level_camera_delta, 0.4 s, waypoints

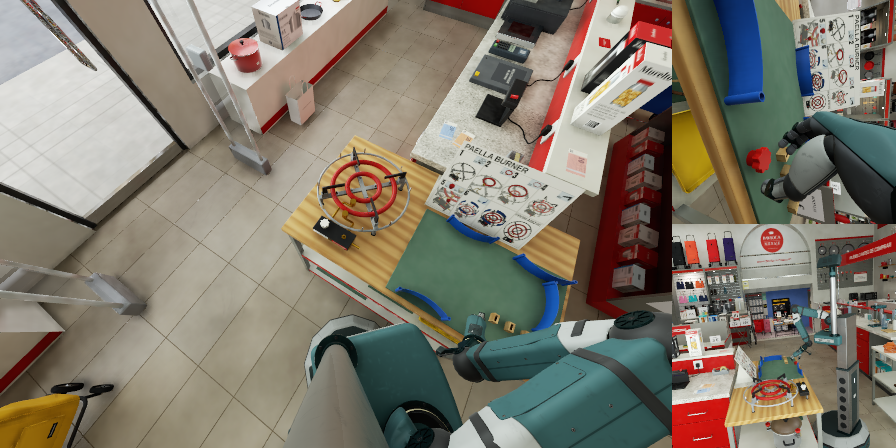R 478 857 -19, 53 82 -21, 35 1 94, 52, tips 15 13 124, 21 81 126, 4 81 125. Base. Head 77 66. Camera 921, 0 91 41, 100 0 0

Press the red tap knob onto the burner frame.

R500504501500500500501t500500500i500501500m500501500 B500500500
